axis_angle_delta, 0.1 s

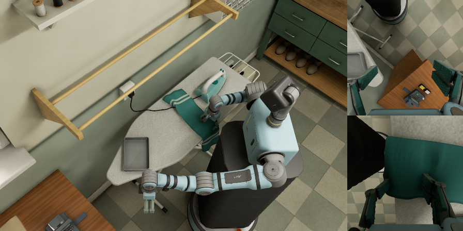R 193 -290 901, 0 0 -100, 71 -70 0, 77. L 552 212 1056, 0 0 -100, 0 100 0, 120. Camera 568 733 2571, -8 -54 -84, -100 4 7

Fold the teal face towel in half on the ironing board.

right position: -1.5 1.5 -0.2; rotation: 0.64 0.76 0.00 1.1; gripper: 7.6
left position: 0.0 0.0 0.0; rotation: -0.20 -0.97 0.12 0.1
